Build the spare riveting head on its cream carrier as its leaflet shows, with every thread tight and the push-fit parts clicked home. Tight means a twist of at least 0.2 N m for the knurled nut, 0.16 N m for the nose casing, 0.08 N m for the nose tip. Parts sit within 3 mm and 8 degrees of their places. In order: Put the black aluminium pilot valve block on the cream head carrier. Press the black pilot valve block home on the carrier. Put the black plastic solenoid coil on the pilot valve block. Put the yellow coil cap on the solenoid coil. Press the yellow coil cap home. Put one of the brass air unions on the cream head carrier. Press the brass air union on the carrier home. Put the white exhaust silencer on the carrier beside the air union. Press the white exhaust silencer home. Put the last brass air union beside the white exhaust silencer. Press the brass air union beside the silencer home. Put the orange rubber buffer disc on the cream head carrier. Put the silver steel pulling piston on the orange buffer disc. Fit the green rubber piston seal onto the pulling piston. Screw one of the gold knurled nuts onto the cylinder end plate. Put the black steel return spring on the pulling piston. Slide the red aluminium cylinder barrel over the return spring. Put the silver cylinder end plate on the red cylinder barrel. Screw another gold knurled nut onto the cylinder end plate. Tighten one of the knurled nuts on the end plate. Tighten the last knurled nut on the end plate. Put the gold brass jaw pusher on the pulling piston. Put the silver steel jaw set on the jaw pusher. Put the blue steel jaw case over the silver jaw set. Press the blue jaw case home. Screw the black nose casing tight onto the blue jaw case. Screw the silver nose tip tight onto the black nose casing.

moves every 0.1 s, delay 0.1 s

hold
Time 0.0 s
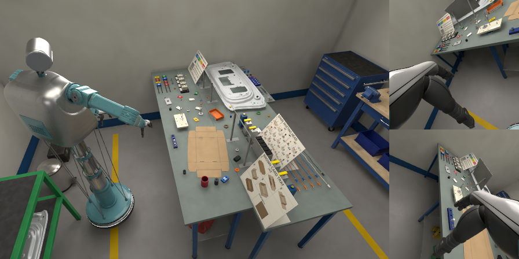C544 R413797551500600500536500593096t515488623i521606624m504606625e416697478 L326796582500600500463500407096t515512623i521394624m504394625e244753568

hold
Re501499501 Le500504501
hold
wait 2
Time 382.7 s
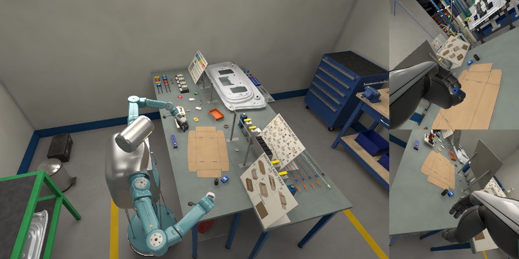C544 R527808403500600500542500591040t515519624i524574625m507574625e464764335 L485810574520597487416524548013t515467624i525440626m507439625e385761594

L494502553500473501500
L494503557500471501500t502495499i499503499m500502499
L493503557500472502500
L493502557500472502500t502494499i499504499m500503499
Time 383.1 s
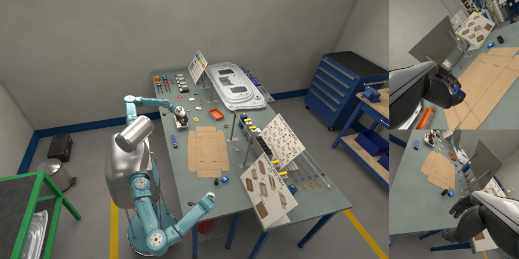C544 R527808403500600500542500591040t515519624i524574625m507574625e464764335 L482811597521598495403522513013t516467624i524440626m507439624e379759592

L494502557500471501500t501493498
L494503557500471501500i499504498
L494502557500472502500t500492498i499505498
L494502557500472502500
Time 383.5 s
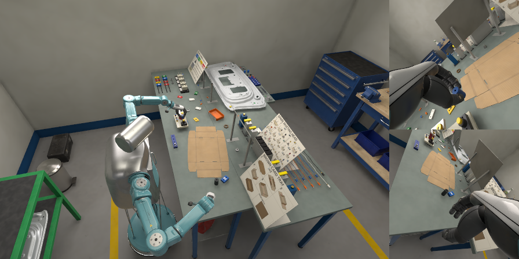C544 R527808403500600500542500591040t515519624i524574625m507574625e464764335 L479812624519598503407519468012t516467624i524440625m507440624e380758593

L495502558500471501500
L494503558500471501500
L495503557500472501500
L495505553500474502500
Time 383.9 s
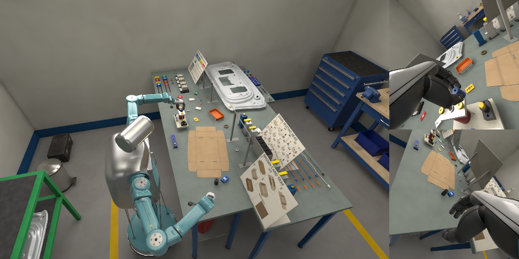C544 R527808403500600500542500591040t515519624i524574625m507574625e464764335 L477813645515598509424517437012t516467624i524440625m507439624e388761595

L496508547500476501500
L497512536500481501500
L498514524500487501500
L499513512
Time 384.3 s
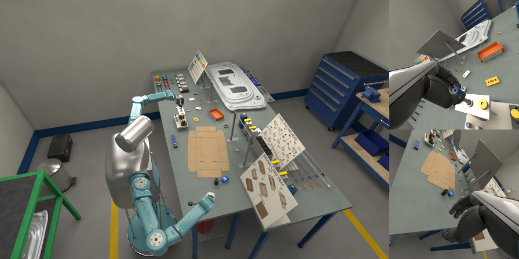C544 R527808403500600500542500591040t515519624i524574625m507574625e464764335 L475817663511599511447515417012t516467624i524440625m507439624e398765596

L500510504501498500500
L501505501t501495499i499504499
hold
Lm500502499
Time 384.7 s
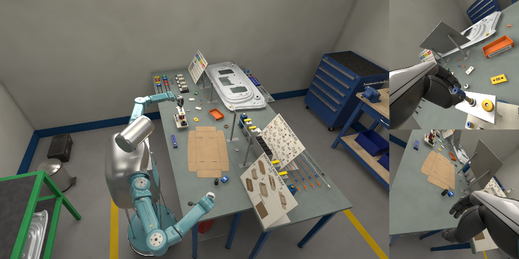C544 R527808403500600500542500591040t515519624i524574625m507574625e464764335 L475820665510599512450516415012t516467625i524440625m507440624e399766596

Li499503499
hold
L500501500499500501500
L500503500498500504500
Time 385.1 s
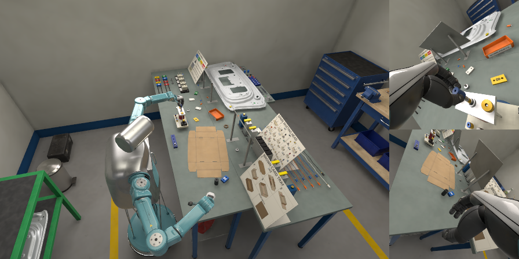C544 R527808403500600500542500591040t515519624i524574625m507574625e464764335 L475820665510599512450516415012t516467625i524440625m507440624e399766596

L500505500498500504500
L500508500
L499511500
L500514500
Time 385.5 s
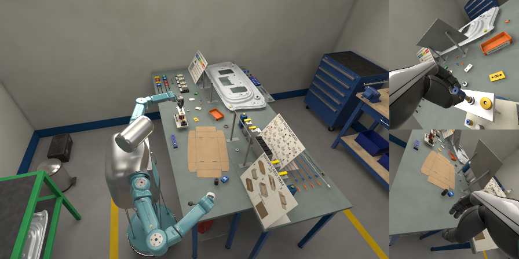C544 R527808403500600500542500591040t515519624i524574625m507574625e464764335 L475823665506599510449512415012t516467625i524440625m507440624e401767596

L500514500
L500511500t499494498m500501500
L500506500
hold
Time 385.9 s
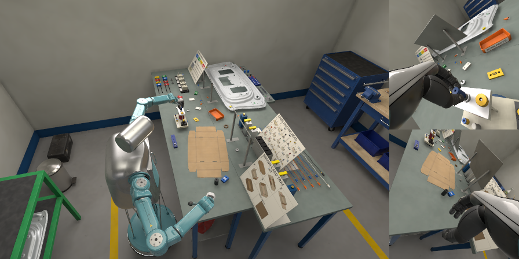C544 R527808403500600500542500591040t515519624i524574625m507574625e464764335 L475828665506599510449512415012t516467624i524440625m507440624e402769596

hold
Lt500497500i500502500m500501500
Lt501500500i500500501m500501500
Lt500501500i500499500m500499500
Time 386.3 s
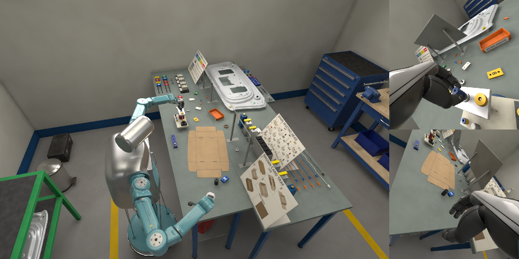C544 R527808403500600500542500591040t515519624i524574625m507574625e464764335 L475828665506599510449512415013t515468625i524440626m507439625e402769596

Lt500502500i500498500m500498500
L500501501t500502500i500497499m500497500
L500499501t500503500i500497500m500497500
L500492500t500503500i500497500
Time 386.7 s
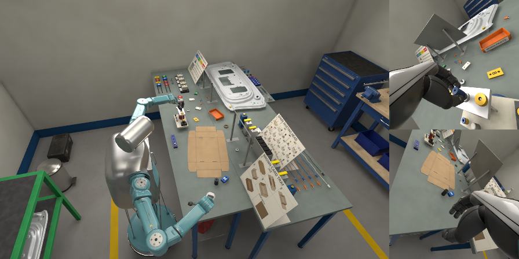C544 R527808403500600500542500591040t515519624i524574625m507574625e464764335 L475828665506599510449512415020t515471625i524436625m507436625e403769596

L499485499499500500500m500498500
L497485498498500501500i500498500
L495489497496500503500
L492495495494500504500
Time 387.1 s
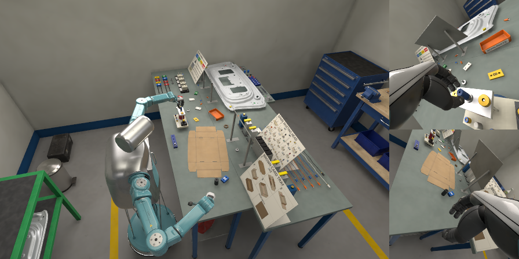C544 R527808403500600500542500591040t515519624i524574625m507574625e464764335 L473823665504600507449508414023t515472625i524434626m507434625e401767596

L490501494492500504500
L493508496495500503500
L498514498
L499514499
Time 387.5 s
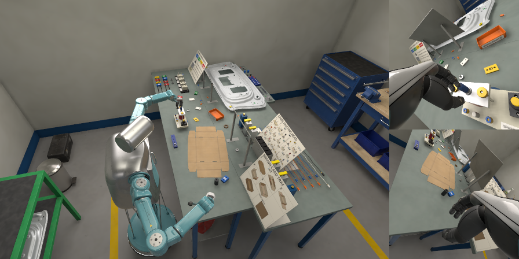C544 R527808403500600500542500591040t515519624i524574625m507574625e464764335 L471824663502600501449502414022t515472625i524436625m507434625e401767596

hold
L499503500i500498501
L499493499i500498501
L500491500i500498501
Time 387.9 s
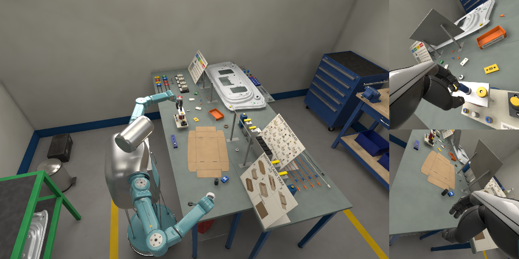C544 R527809403500600500542500591040t515519624i524574625m507574625e464764335 L470823663501600501449501414023t515472625i524434625m507434625e401767596

Li500499500
L500498499i500501500
hold
hold
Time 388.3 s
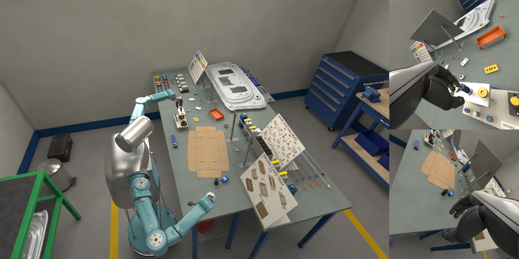C544 R527808403500600500542500591040t515519624i524574625m507574625e464764335 L470821662500600500449500414023t515472625i524434626m507434625e401766596

L500496500
L501492497t500502500i500498500m500497501
L504490490500502500500t500508500i500492500m500492501
L508491482500503500500t500509500i500491500m500491500
